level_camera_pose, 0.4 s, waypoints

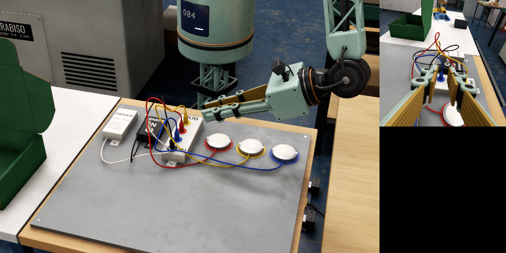R 53 713 1050, -87 43 25, 28 0 96, 22. Base. Camera 853, -1 59 81, 100 1 0
R513678512413543525528500596022 B500500500

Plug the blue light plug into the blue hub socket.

R516674512413542526529500596022
